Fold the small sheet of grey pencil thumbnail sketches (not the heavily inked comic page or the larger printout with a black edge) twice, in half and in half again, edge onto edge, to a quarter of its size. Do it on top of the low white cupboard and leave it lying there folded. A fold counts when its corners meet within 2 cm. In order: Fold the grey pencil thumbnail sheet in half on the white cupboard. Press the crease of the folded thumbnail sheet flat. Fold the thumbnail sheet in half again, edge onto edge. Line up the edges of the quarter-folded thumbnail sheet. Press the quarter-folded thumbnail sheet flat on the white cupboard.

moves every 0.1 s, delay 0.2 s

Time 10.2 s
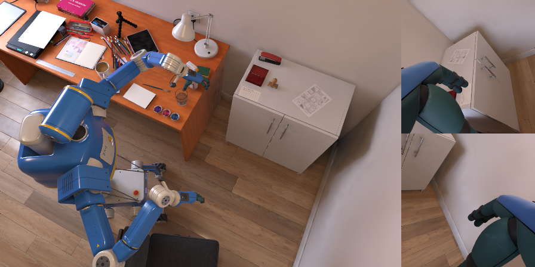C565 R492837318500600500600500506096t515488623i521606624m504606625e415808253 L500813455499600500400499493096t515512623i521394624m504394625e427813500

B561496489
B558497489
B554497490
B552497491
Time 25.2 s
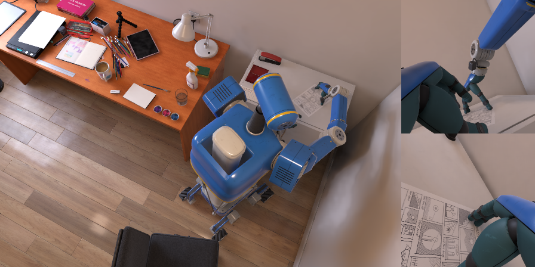C565 R685894495500600501489499599096t515488623i521606624m504607625e661832396 L638883441579556525467574442025t515481624i515426625m506456574e531879472

L493525489e499504491
L494523493500500499500e499502495
L496515498
hold
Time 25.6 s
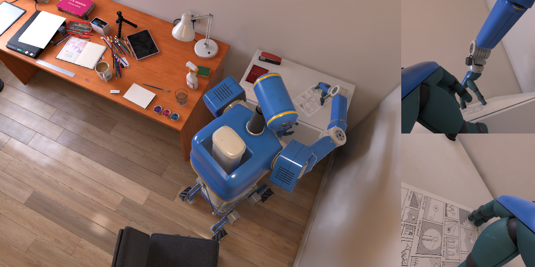C565 R685894495500600501489499599096t515488623i521606624m504607625e662832395 L636893436582551526471577443025t515481624i515426625m506456574e530881468

Rm501499501
hold
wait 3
L500498500
hold
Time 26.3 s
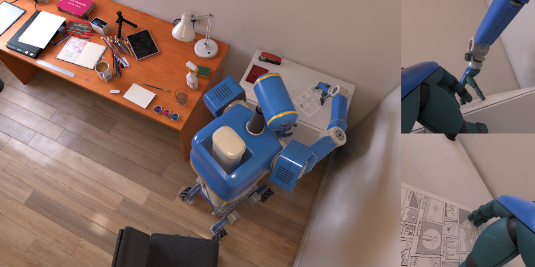C565 R685894495500600501489499599096t515488623i521606624m504607625e662832395 L636894436582551526471576443025t515481624i515426625m506456574e529881468

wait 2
R496502495499498500500
R493502492499495500500
R490501488499493500500
R487501485498491500500m500498501
